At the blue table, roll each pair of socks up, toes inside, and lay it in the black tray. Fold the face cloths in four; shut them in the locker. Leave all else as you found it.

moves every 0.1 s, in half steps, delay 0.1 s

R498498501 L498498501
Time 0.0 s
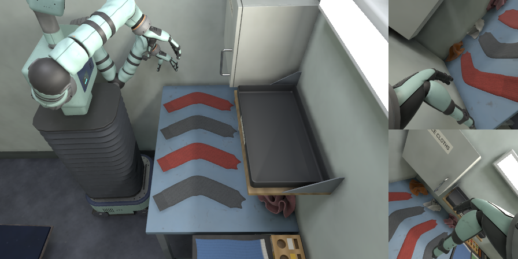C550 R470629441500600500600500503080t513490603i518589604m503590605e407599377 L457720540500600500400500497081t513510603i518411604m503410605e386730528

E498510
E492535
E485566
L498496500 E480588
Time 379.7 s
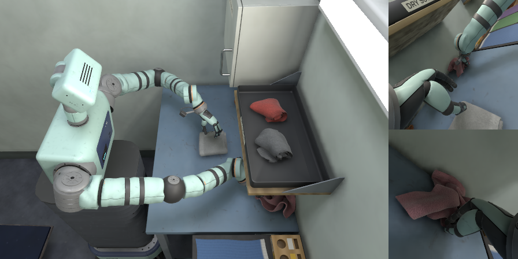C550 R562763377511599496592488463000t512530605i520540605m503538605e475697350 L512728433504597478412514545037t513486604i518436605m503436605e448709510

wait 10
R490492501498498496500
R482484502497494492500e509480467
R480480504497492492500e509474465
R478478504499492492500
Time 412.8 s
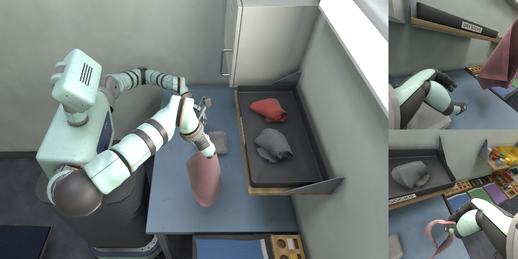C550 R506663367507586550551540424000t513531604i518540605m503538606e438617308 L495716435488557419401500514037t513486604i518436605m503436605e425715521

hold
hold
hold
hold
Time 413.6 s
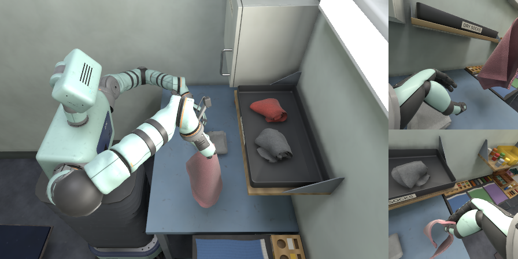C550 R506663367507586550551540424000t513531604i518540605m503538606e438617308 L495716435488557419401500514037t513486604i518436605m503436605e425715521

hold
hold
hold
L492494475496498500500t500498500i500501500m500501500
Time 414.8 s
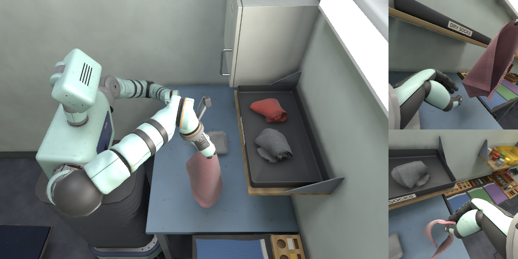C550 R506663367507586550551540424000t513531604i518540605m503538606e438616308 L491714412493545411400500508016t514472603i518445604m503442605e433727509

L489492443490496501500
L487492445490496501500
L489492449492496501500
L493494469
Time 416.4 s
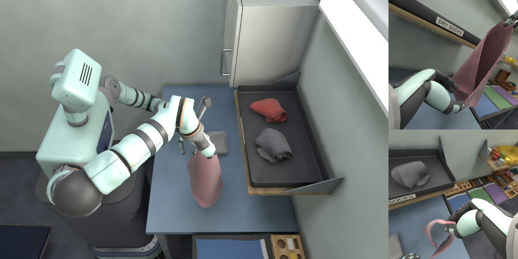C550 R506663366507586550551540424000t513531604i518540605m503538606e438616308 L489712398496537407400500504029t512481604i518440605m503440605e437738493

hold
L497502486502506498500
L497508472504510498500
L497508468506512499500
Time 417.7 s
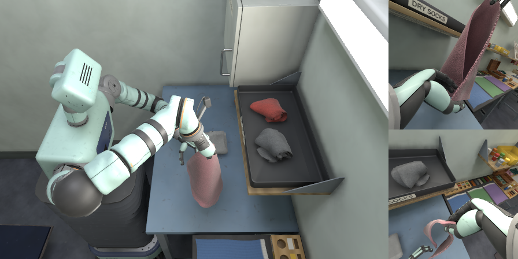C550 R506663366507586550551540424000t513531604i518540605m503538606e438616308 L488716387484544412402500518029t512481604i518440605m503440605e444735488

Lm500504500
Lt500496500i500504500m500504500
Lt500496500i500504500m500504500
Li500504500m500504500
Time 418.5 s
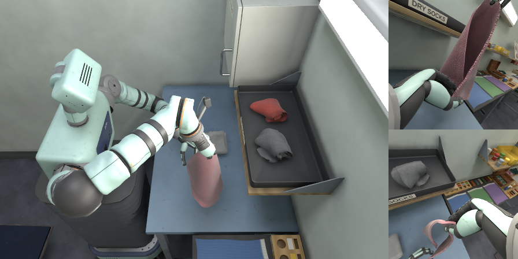C550 R506663366507586550551540424000t513531604i518540605m503538606e438616308 L488716387484544412402500518011t513472604i518449605m503450605e444735488

Lt500496500i500504500m500505500
Lt500496500i500504500m500505500
Lt500496500i500504500m500505500
Lt500496500i500505500m500505500
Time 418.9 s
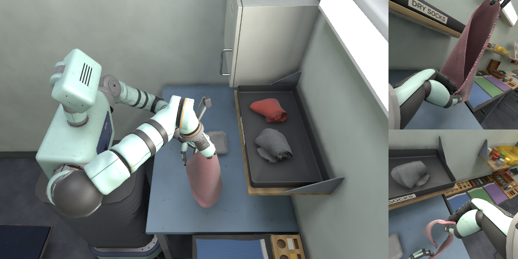C550 R506663366507586550551540424000t513531604i518540605m503538606e438616308 L488716387484544412402500518002t513468604i518453605m503455605e444735488

Lt499495500i500505500m500505500
Lt500494500i500506499m500506500
Lt500495499i500507498m500505499
Lt501485495i499509497m501506497
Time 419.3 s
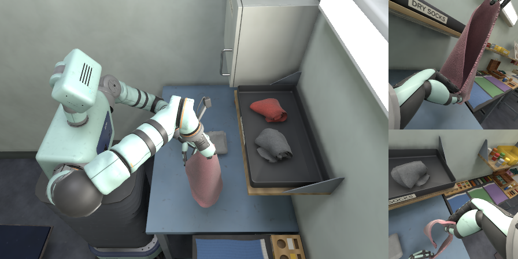C550 R506663366507586550551540424000t513531604i518540605m503538606e438616308 L488716387484544412402500518000t513469606i518456606m503458607e444735488

Lt502474489i498516493m501510494
Lt503466484i497520490m502512493
hold
hold
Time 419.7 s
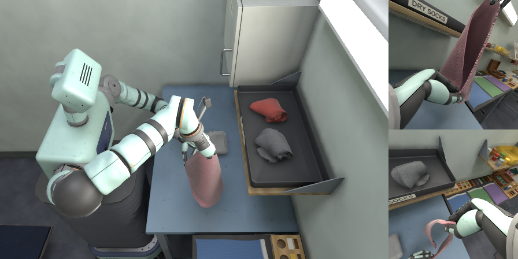C550 R506663366507586550551540424000t513531604i518540605m503538606e438616308 L488716387484544412402500518000t513468606i518458605m504459607e444735488

hold
hold
hold
hold
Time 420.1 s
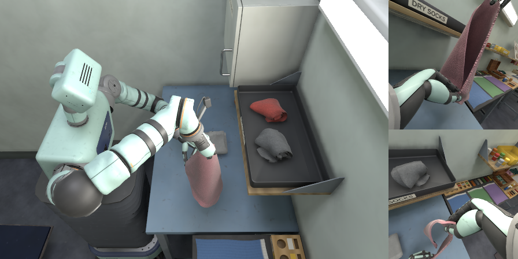C550 R506663366507586550551540424000t513531604i518540605m503538606e438616308 L488716387484544412402500518000t513467606i518458605m502461606e444735488

R496502496502496502500 L499486512506500497500
R497510490502494502500 L500472526513500493500
R497514488502494504500 L501466530517502494500
R497514488504494504500 L501468528517502494500
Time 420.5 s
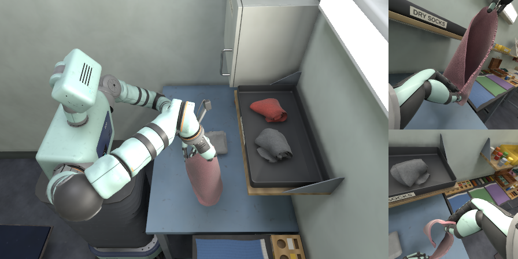C550 R506665365504586552553542426000t513531604i518540605m503538606e438618307 L488713390485550415402502518000t513466606i518458605m502461606e446732490

R497512488504492504500 L501468528517500492500
R495512487502494504500 L501468528517500494500
R495512489502494504500 L499468528517502494500
R497512490502492504500 L499468528515502493500
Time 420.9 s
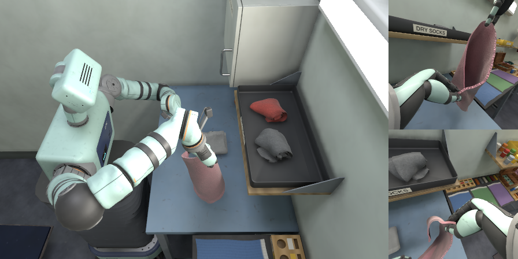C550 R505668362498585553555545430000t513531604i518540605m503538606e439620303 L489707397488561422402504519000t513466605i518458605m502461606e452722496

R497514488502494504500 L501468528515502493500
R497514488504494504500 L501466528517502492500e514456517
R495518489504492504500 L504462522517502490500
R495526489503492506500 L506458517517502490500
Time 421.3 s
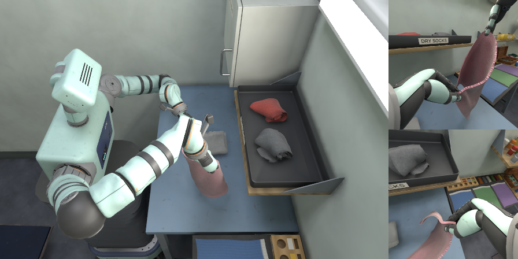C550 R505672360493583555557549434000t513531604i518540605m503538606e440623300 L490700403491571430403508521000t513466605i518458605m502461606e455711501

R495530489503490506500 L506456517519502490500
R495530489503490506500 L506454517519504490500
R495528489503492506500 L508454517519504490500
R495528491505492507500 L508456517517504488500t503470485
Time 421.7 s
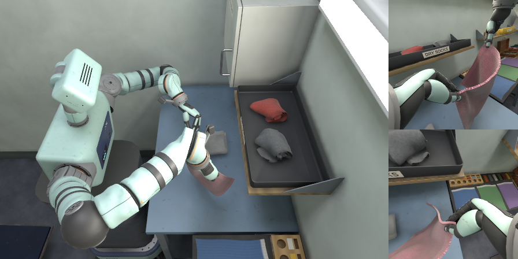C550 R504679358485581556559553439000t513531604i518540605m503538606e441627297 L492691407495580441404513525000t513466605i518458605m502461606e460698503

R493528491505492507500 L506456517517504488500
R493528491503490506500 L506456517519502490500
R495528491503490506500 L507456515519502490500
R495528491504492504500 L507458515515502489500e509466493
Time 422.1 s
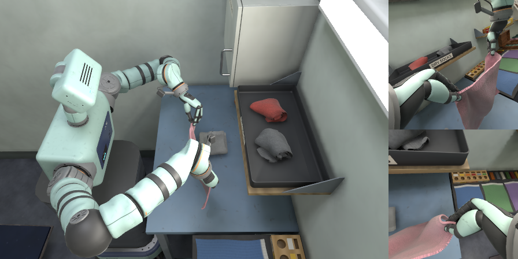C550 R503686356476578557560558445000t513531604i518540605m503538606e442631294 L494683412501588453406517529000t513466605i518458605m502461606e462686504

R497516494504496502500 L503472510509502493500
Re502498504
R498496502500500500500
hold
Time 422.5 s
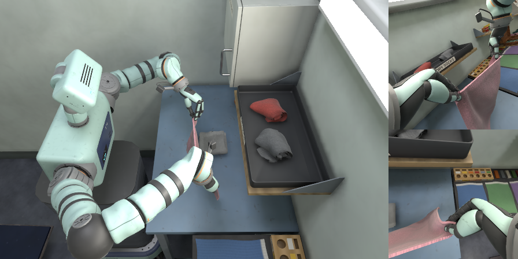C550 R503689355473577559560561448000t513531604i518541605m503538605e443633293 L496678413504591458407519531000t513465605i518458605m502461606e463681503

hold
hold
hold
hold
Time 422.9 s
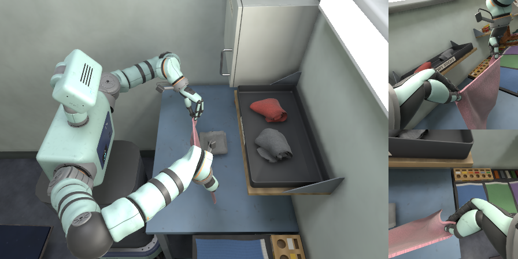C550 R503689355473577558561560448000t513531604i518541605m503538605e443633293 L495678413504590458407519531000t513465605i518458605m502461606e463681503

hold
hold
hold
hold
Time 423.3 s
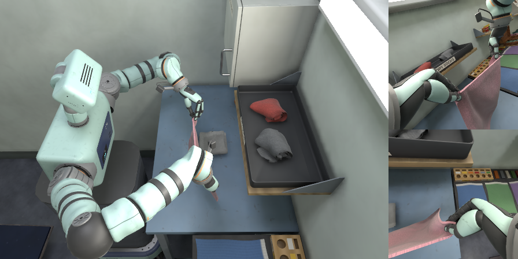C550 R503689355473577558560560448000t513531604i518541605m503538605e443633293 L495678413504590458407519531000t513465605i518458605m502461606e463681503

hold
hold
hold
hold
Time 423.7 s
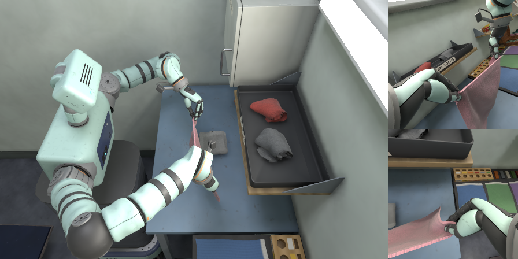C550 R503689355473577558560560448000t513531604i518541605m503538605e443633293 L495678413504590458407519531000t513465605i518458605m502461606e463681503

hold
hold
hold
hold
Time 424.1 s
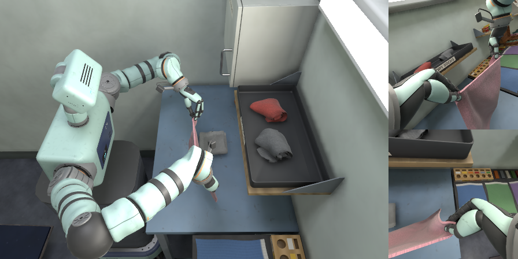C550 R503689355473577558560560448000t513531604i518541605m503538605e443633293 L495678413504590458407519531000t513465605i518458605m502461606e463681503

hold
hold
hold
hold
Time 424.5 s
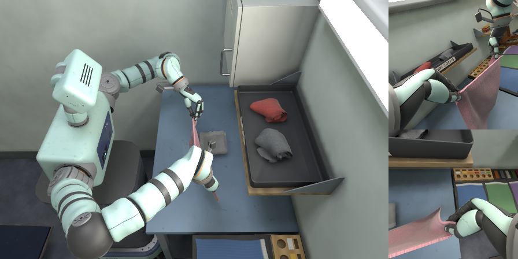C550 R503689355473577558560560448000t513531604i518541605m503538605e443633293 L495678413504590458407519531000t513465605i518458605m502461606e463681503

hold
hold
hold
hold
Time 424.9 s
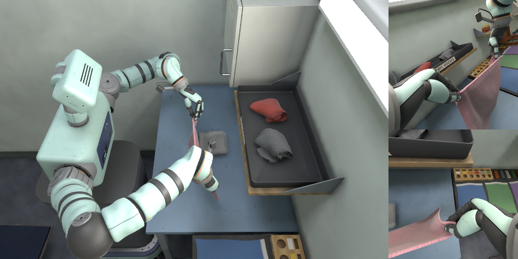C550 R503689355473577558560560448000t513531604i518541605m503538605e443633293 L495678413504590458407519531000t513465605i518458606m502461606e463681503

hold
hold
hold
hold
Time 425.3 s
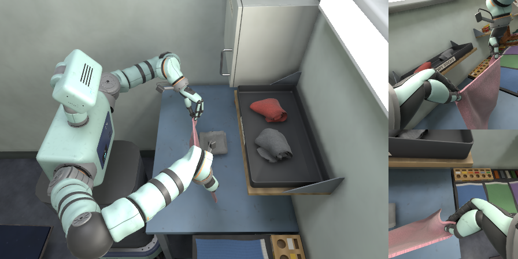C550 R503689355473577558560560448000t513531604i518541605m503538605e443633293 L495678413504590458407519531000t513465605i518458606m502461606e463681503

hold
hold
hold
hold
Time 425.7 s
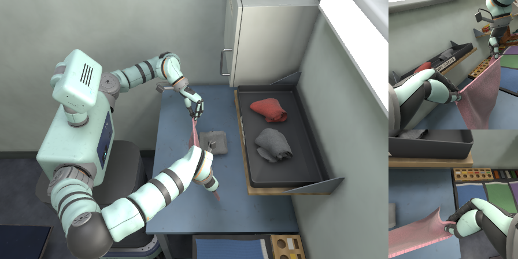C550 R503689355473577558560560448000t513531604i518541605m503538605e443633293 L495678413504590458407519531000t513465605i518458606m502461606e463681503

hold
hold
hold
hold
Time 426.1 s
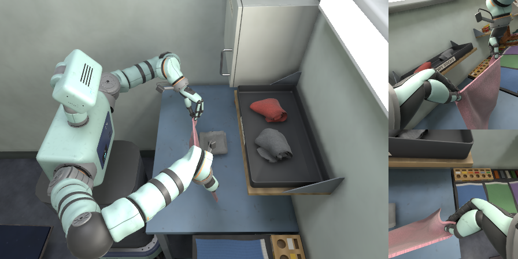C550 R503689355473577558560560448000t513531604i518541605m503538605e443633293 L495678413504590458407519531000t513465605i518458606m502461606e463681503

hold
R488500499 L490506499502500498500
R478502500498500498500 L484514500504500496500
R474502500498500496500 L482516500504500496500
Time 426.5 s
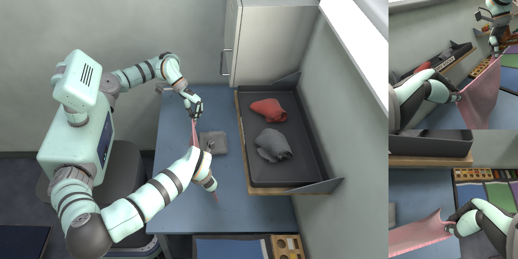C550 R501690355474577558561560448000t513531604i518541605m503538605e442633293 L495680413505591459407520532000t513465605i518458606m502461606e463681503

R474500502498500496500 L482516500504500496500
R474502502 L482518500
R476502500498500498500 L482518502502500498500
R476502500 L484518502504500496500
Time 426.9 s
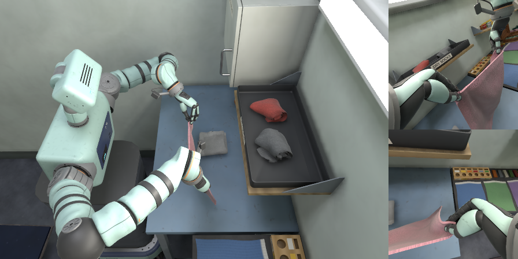C550 R496691355476578557562558447000t513531604i518540605m503538605e439633290 L491684413507592461408521532000t513465605i518458606m502461606e462683504

R474502502498500498500 L484518500504500496500
R476502502498502496500 L482516500504498498500
R476502502 L482516500504498496500
R474502500500500498500 L482518500504500496500
